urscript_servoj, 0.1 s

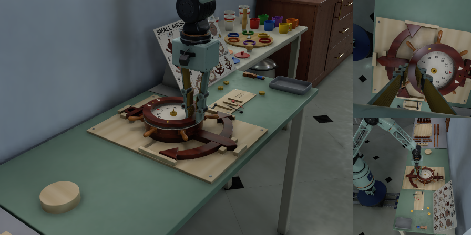R joints 3 39 102 0 39 87, 808 -35 83, 1 0 -100, 100 1 1, 25. Torso joints 38. Base. Camera 175 898 657, 53 -71 -46, -80 -60 -1
servoj([0.0438, 0.6753, 1.7756, -0.0051, 0.6799, 1.5209])
rq_move(219)
set_torso([0.038])
set_base([0.000, 0.000, 0.0000])

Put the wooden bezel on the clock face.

servoj([0.0431, 0.6829, 1.7722, -0.0047, 0.6848, 1.5183])
rq_move(255)
